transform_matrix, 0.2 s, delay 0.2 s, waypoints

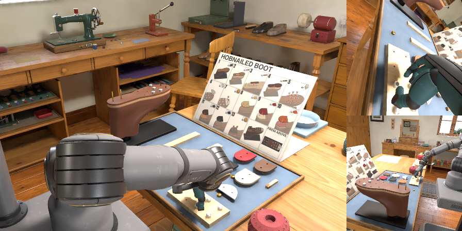R 334 -85 38, 1 -1 -100, 58 82 0, 13, tips 14 21 90, 14 58 91, 5 36 62. Base. Camera -140 -553 609, 58 69 -43, 76 -64 -1
matrix: -0.818 0.575 0.006 0.334 0.575 0.818 -0.006 -0.085 -0.008 -0.001 -1.000 0.038; gripper: 0.013; thumb: 0.014 0.021 0.090; index: 0.014 0.058 0.091; middle: 0.005 0.036 0.062
base: 0.000 0.000 0.000

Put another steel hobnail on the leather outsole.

matrix: -0.818 0.575 0.006 0.335 0.575 0.818 -0.006 -0.084 -0.008 -0.001 -1.000 0.026; index: 0.014 0.057 0.091; middle: 0.005 0.037 0.062
